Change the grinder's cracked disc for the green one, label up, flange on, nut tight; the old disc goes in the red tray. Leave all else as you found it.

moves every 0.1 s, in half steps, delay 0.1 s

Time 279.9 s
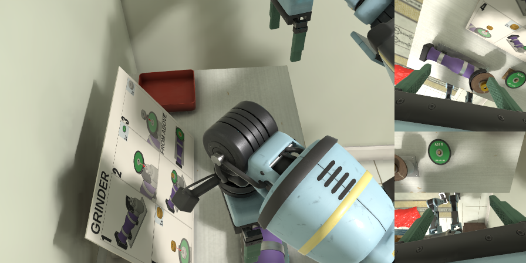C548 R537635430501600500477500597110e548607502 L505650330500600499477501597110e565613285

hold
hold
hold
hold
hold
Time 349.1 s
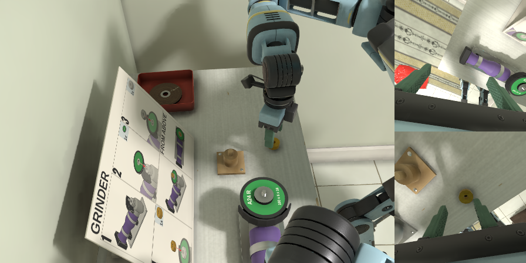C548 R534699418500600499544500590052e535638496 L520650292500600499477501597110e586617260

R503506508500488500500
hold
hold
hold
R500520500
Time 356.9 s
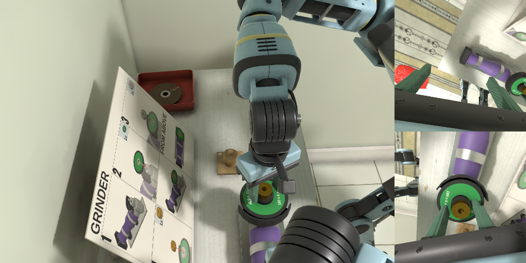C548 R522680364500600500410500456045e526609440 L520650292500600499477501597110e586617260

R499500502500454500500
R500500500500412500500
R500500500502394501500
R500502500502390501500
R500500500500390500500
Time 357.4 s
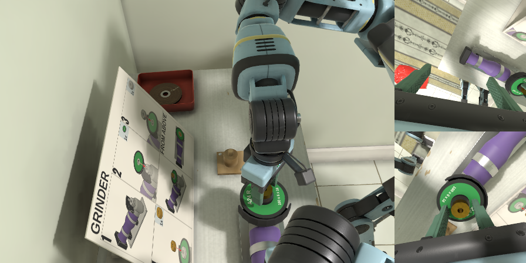C548 R522679364500600500447500415045e525613441 L520650292500600499477501597110e586617260

R499500502500390500500
R500500500500392500500e496514502
R500502500500392500500
R500500500500390500500
R500500500500390500500
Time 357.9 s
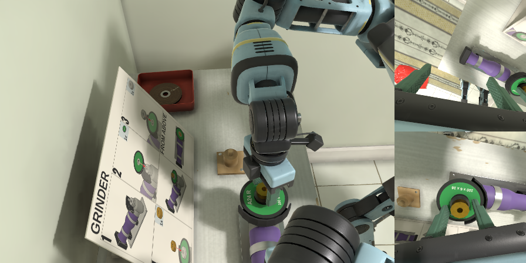C548 R522679364500600500547500412045e523618442 L520650292500600499477501597110e586617260

R500500500500390500500
R500500500500390500500e497512500
R499500502502392501500
R500500500502392501500
R501502498501390498500
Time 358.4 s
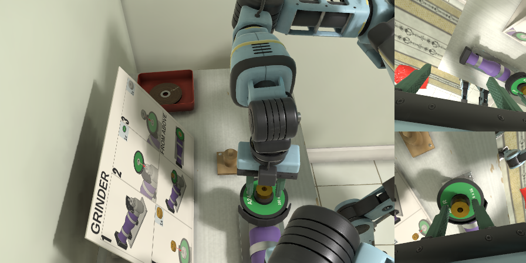C548 R522679364500600500600500497045e522622442 L520650292500600499477501597110e586616260

R500502500501390498500
R500500500500390500500e499508502
R500500500500390500500
R500500500500390500500
R500500500500390500500
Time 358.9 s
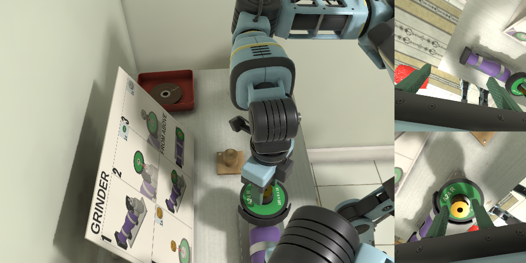C548 R522679364500600500553500585045e522625442 L520650292500600499477501597110e586616260

R500500500500390500500
R500500500502390501500e500502497
R500500500502392501500
R500500500501392498500
R500500500501390498500
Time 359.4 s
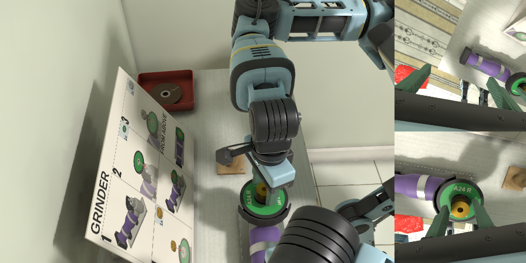C548 R522679364500600500453500588045e521628442 L520650292500600499477501597110e586617260

R500500500500396500500
R500500500500430500500
R499500502502468501500
R500500500502490501500
R500500500500498500500
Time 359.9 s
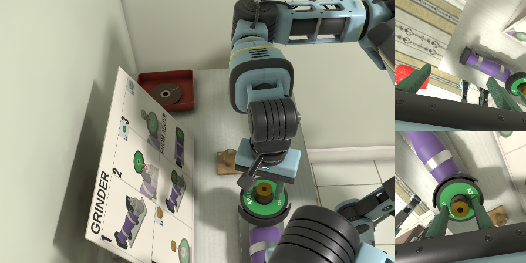C548 R522679364500600500406500533045e521630442 L520650292500600499477501597110e586617260

hold
R500500500500500500460
R500500500500500500460
R500500500500500500463
hold
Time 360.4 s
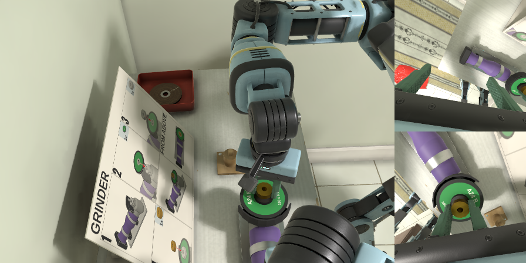C548 R522679364500600500405500532031e521630442 L520650292500600499477501597110e586617260

hold
hold
R500500500500548500500
R500500500500594500500e501488498
R500500500499608502500
R500500500499608502500
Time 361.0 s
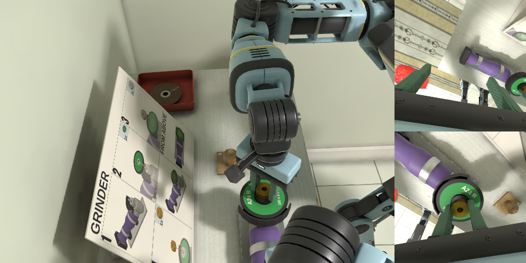C548 R522679364500600501429500570030e521629442 L520650292500600499477501597110e586617260

R500500500499610502500
R500500500499610502500e502486501
R500500500499610502500
R500500500499610502500
R500500500499610502500
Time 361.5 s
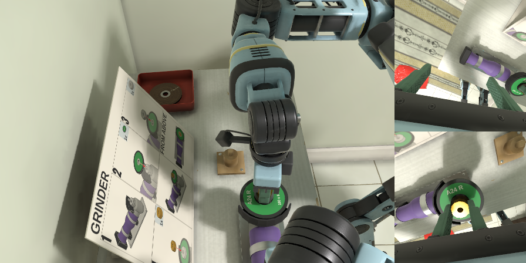C548 R522680364501600501525499597030e522626442 L520650292500600499477501597110e586616260

R500500500499610502500e503486503 Le500502500
R500500500499610502500
R500500500499610502500
R500500500499610502500
R500500500500610503500e504480498
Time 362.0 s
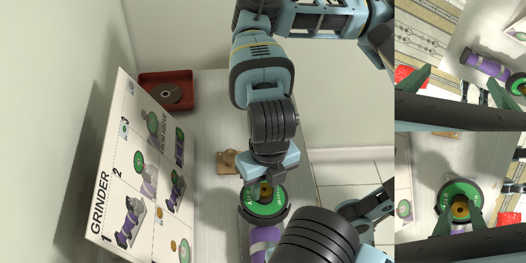C548 R522680364501600500596499527030e522624442 L520650292500600499477501597110e586617260

R500500500500610503500
R500500500500610503500
R500500500500608503500
R502500501500608503500
R502500501500610503500e505478497
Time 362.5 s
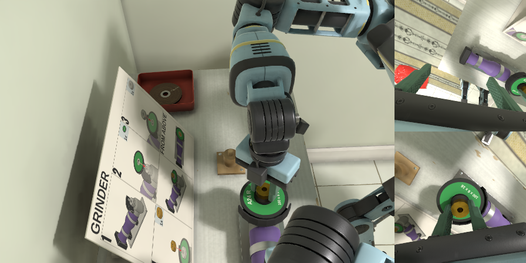C548 R522680364501600500572499430030e523620442 L520650292500600499477501597110e586617260

R503500500502610501500
R503500500500610500500
R503500500500610500500
R503500500500610500500e508474494
R503500500500610500500
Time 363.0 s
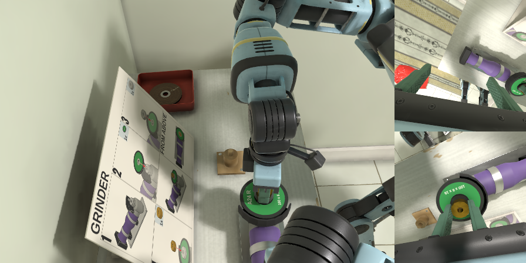C548 R522680364500600500475500403030e524616442 L520650292500600499477501597110e586617260

R501500498500610500500
R501500498500602500500
R501500498500570500500
R501500498500532500515
R501500498500510500500
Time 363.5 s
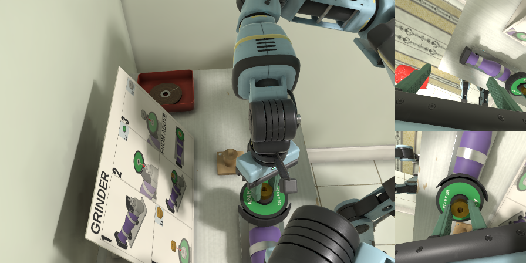C548 R522680364500600500411500454030e526610441 L520650292500600499477501597110e586617260

hold
R500500500500500500500
R500500500500492500500
R500500500500454500500
R500500500500412500500
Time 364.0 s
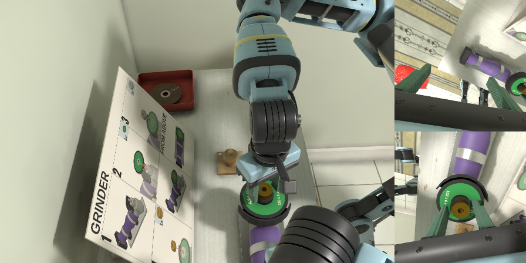C548 R522680364500600500414500449045e526610441 L520650292500600499477501597110e586617260

R500500500500394500500
R500500500500392500500
R500500500500390500500e496512502
R499500502502390501500
R499500502502390501500
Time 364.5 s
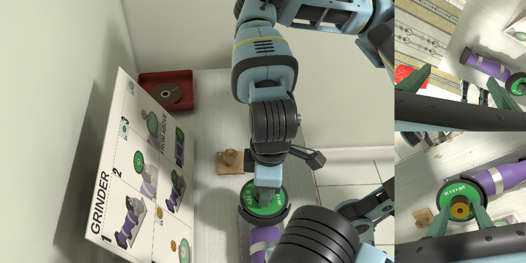C548 R522680364500600500497500400045e524615442 L520650292500600499477501597110e586617260

R500502500500390500500
R500500500500390500500
R500500500500390500500
R500500500501392498500
R500500500500392500500
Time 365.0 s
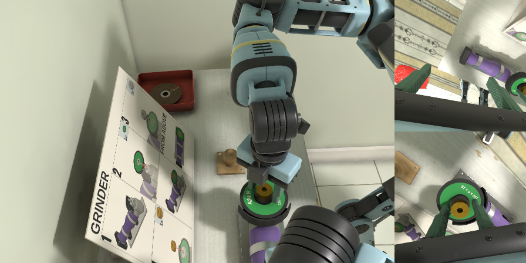C548 R522680364500600500585500447045e523620442 L520650292500600499477501597110e586617260

R500500500500390500500e498508499
R500500500500390500500
R500500500502390501500
R500500500502390501500
R500500500500390500500
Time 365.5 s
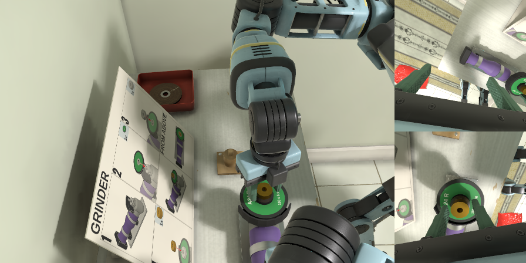C548 R522680364500600500588500547045e522624442 L520650292500600499477501597110e586617260

R500502500501390498500
R500502500501390498500e498504499
R498500499500390500500
R500498500500390500500
R500500500500392500500
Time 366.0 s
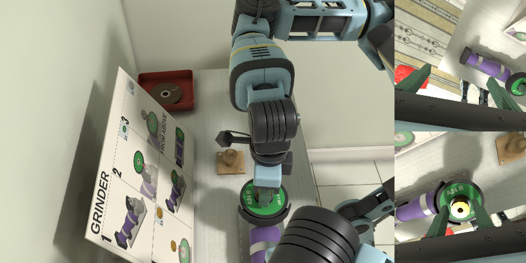C548 R522680364500600500503500600045e522627442 L520650292500600499477501597110e586617260

R500502500502392501500
R500500500502390501500
R500500500500390500500
R500500500501398498500
R500500500501430498500e500500500
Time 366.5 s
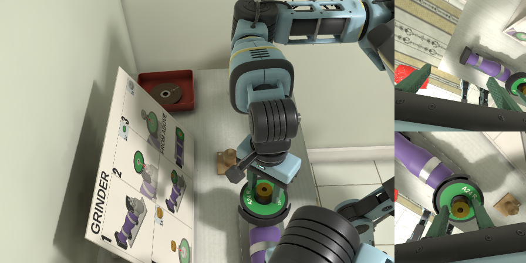C548 R522680364500600500416500554045e521630442 L520650292500600499477501597110e586617260

R500500500500468500500
R500500500500490500500
hold
R500500500
R500500500502500501460
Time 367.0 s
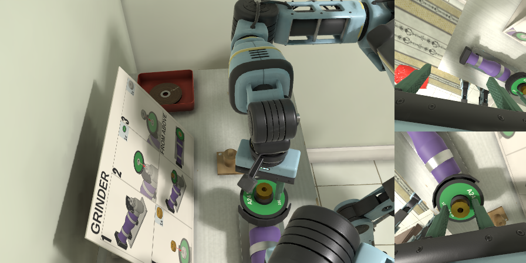C548 R522680364501600500405501532045e521630442 L520650292500600499477501597110e586617260

R500500500502500501460
R500500500500500500463
hold
hold
hold
R500500500499546502500
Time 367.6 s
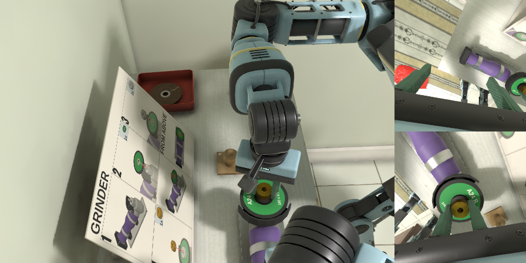C548 R522680364500600501405500532030e521630442 L520650292500600499477501597110e586617260

R500500500499594502500
R500500500497608500500
R500500500499608502500e502488501
R500500500499610502500
R500500500497610500500
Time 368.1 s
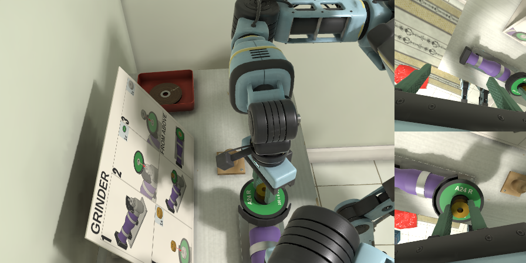C548 R522680364500600501463500593030e521629442 L520650292500600499477501597110e586617260

R500500500499610502500e500488503
R500500500499610502500
R500500500499610502500
R500500500499610502500
R500500500499610502500e502488504
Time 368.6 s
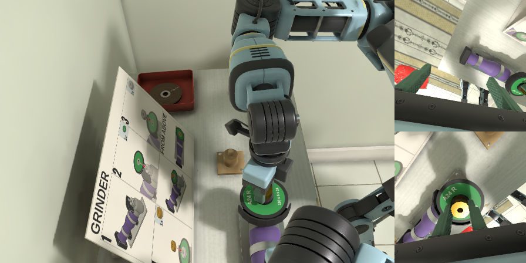C548 R522680364501600501562499578030e522626442 L520650292500600499477501597110e586617260

R500500500499610502500
R500500500499608502500
R500500500500610503500e503484500
R500500500500610503500
R500500500500610503500
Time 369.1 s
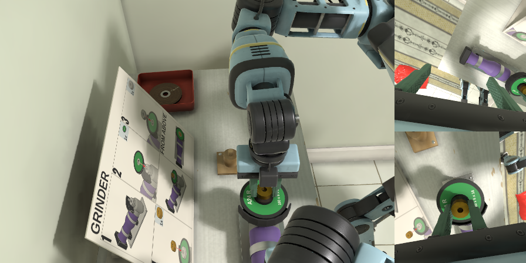C548 R522680364501600500599499485030e522623442 L520650292500600499477501597110e586616260

R500500500500610503500e504482498
R501500498500610503500
R501500498502610501500
R501500498502608501500e505480497
R501500498502608501500
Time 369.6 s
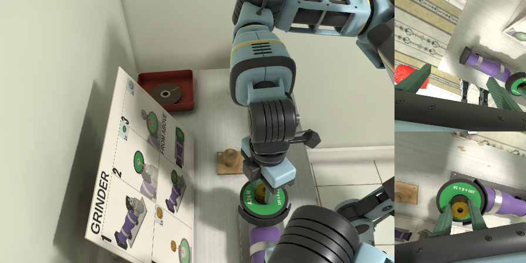C548 R522680364501600500537499407030e523619442 L520650293500600499477501597110e586617260

R501500498500610500500
R501500498500610500500
R501500498500610500500e507478495
R501500498500610500500
R501500498500604500500
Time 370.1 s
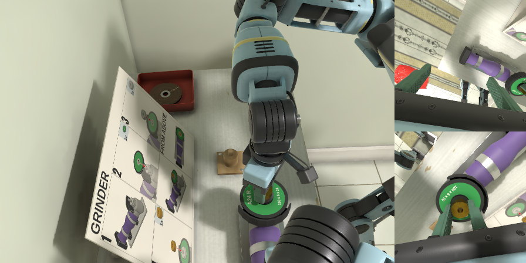C548 R522680364500600500438500421030e524614441 L520650293500600499477501597110e586617260

R501500498500570500500
R501498498500532500515
R501498498500510500500
R500500500500502500500
hold
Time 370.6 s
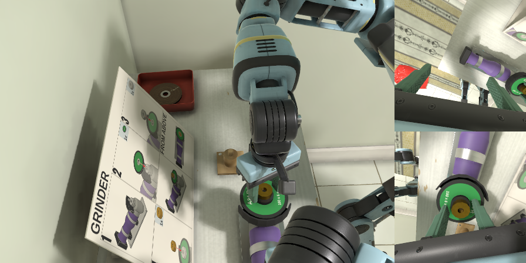C548 R522680364500600500410500455045e525611441 L520650292500600499477501597110e586617260

R500500500500492500500
R500500500500454500500
R500500500500412500500e496512502
R499500502500394500500
R500500500500390500500
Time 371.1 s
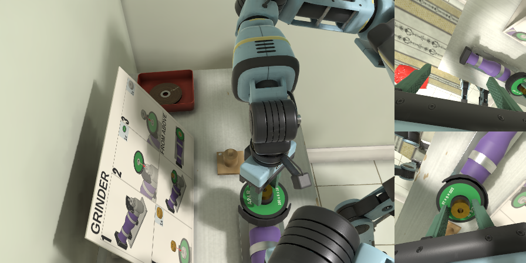C548 R522680364500600500439500421045e525613441 L520650292500600499477501597110e586617260

R500502500500390500500
R500500500502390501500
R499500502502392501500
R500500500500392500500e497510503
R500500500500390500500
